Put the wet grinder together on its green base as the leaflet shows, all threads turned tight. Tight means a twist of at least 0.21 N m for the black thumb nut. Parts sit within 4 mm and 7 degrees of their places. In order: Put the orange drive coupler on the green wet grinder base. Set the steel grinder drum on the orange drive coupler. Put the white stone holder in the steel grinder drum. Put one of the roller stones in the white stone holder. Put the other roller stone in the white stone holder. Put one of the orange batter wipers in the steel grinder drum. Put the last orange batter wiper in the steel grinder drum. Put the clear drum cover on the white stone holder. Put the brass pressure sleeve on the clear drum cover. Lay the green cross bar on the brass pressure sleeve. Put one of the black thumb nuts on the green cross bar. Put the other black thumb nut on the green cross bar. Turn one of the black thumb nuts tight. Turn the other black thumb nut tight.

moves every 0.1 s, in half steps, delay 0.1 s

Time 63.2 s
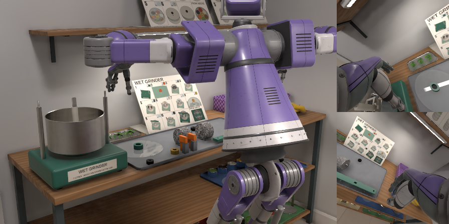C515 R634579703500600500449500586016t515531624i523562626m507562625r490540566e688526620 L455579639497600497576500435095t515508624i524398625m506398626r490460566e445527554

L593524574500506500500e495454633
L593524574500506502500
L593528572498506500500
L592528568498506500500
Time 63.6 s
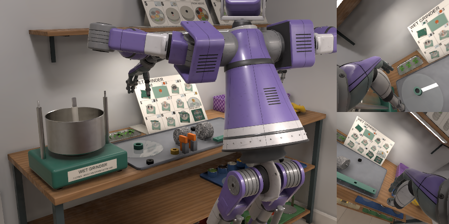C515 R634579703500600500449500586016t515531624i523562626m507562625r490540566e688526620 L476585656496600495573500432095t515509624i524398625m506398626r490460566e446519582

L592530566e541492630
L594532566500506502500e551498625
L594534566498506502500e560506620
L596538563498506500500e567516611
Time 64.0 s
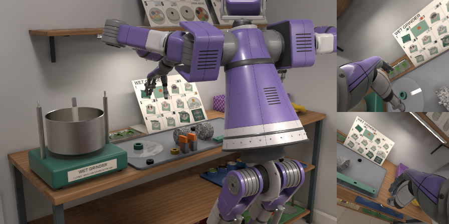C515 R634579703500600500449500586016t515531624i523562626m507562625r490540566e688526620 L495592669494600494571500429095t515509624i524398625m506398626r490460566e456519609

L595540559500506500500e572524598
L595540557500506502500e577528590
L597544555500506502500e582534583
L595550552498506502500e583538573
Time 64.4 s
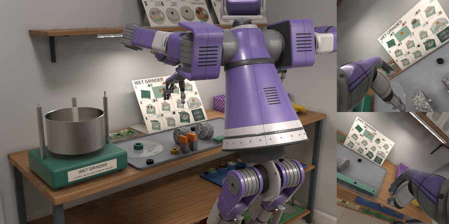C515 R634579703500600500449500586016t515531624i523562626m507562625r490540566e688526621 L515601681493600493568500426095t515509624i524398625m506398626r490460566e472525628

L596550549500506500500e588540564
L598558543500506500500e591546556
L593558538500506502500e592548544
L588560532500506502500e591550536
